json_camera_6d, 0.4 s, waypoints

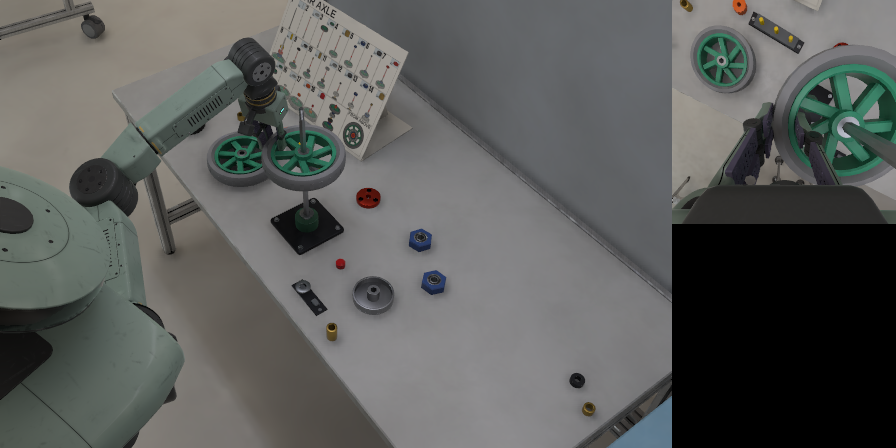R -135 -180 1621, 9 51 86, 89 34 -30, 26. Base. Camera 1334, 0 -66 -75
{"arm": {"position": [-0.135, -0.180, 1.621], "rotation": [0.439, -0.793, 0.422, 0.893, 0.336, -0.298], "gripper": 0.026}, "base": [0.000, 0.000, 0.000]}

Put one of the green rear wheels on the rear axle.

{"arm": {"position": [-0.134, -0.116, 1.692], "rotation": [0.439, -0.793, 0.423, 0.893, 0.331, -0.306], "gripper": 0.017}, "base": [0.000, 0.000, 0.000]}
